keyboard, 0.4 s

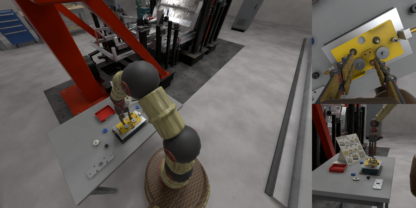R -246 767 468, -1 100 1, 93 0 36, 47. Base. Camera 923, 0 77 64, 100 0 0

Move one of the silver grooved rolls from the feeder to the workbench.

> a5 f12 s23
